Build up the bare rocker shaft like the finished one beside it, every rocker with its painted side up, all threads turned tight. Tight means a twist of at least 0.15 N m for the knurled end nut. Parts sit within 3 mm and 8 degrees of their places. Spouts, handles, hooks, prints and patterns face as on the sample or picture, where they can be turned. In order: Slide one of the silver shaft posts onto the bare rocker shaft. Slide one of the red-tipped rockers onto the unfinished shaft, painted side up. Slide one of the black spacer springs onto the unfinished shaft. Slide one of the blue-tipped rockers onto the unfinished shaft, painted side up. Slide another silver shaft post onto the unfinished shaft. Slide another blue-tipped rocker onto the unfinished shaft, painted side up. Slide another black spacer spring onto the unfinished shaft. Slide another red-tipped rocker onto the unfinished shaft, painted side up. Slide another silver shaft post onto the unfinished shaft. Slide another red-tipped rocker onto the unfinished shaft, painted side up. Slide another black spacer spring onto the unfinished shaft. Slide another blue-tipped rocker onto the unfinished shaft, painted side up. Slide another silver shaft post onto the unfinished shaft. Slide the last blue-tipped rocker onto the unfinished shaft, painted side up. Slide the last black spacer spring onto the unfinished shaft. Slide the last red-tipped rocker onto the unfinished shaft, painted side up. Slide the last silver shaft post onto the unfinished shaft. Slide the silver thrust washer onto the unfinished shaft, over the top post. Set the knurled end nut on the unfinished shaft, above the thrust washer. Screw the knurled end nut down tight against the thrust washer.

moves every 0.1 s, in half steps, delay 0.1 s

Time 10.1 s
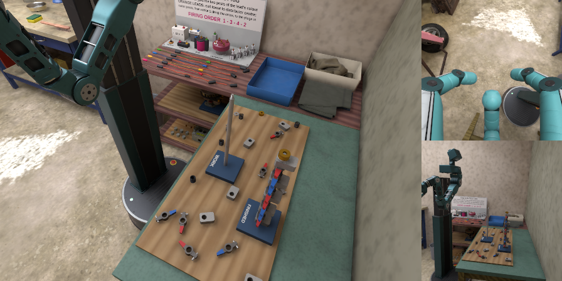C547 R346584369442580512555528579049t500465647i537521652m519489599e403603399

hold
hold
B500500501
B500500506
R500500500 B500500512
B500500520
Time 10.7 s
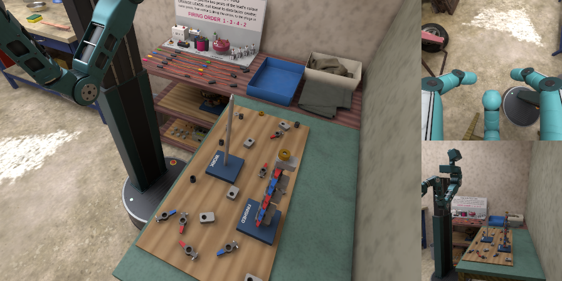C547 R346584369442580512554528579049t500465647i537521652m519489599e404603399

B500500526
B500500532
R502500499 B500500537
B500500543
B500500549
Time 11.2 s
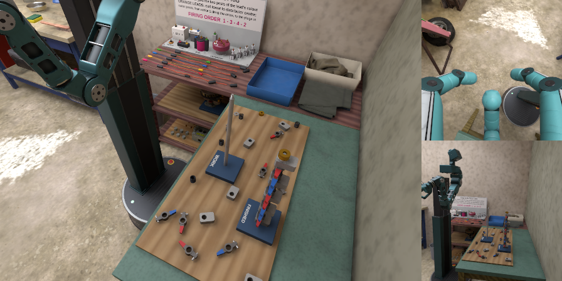C547 R357584361441580506546528584049t500465647i537521652m519489599e411603397

B500500554
B500500559
R503498501 B500500563
B500500567
B500500571
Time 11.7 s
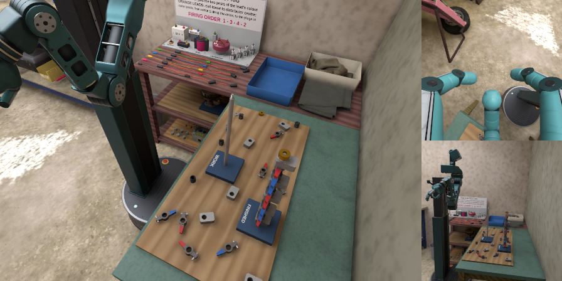C547 R381584350441580493528528592049t500465647i537521652m519489599e426603396

B500500575
R500500500500498500500 B500500578
B500500580
B500500582
R501500502 B500500584
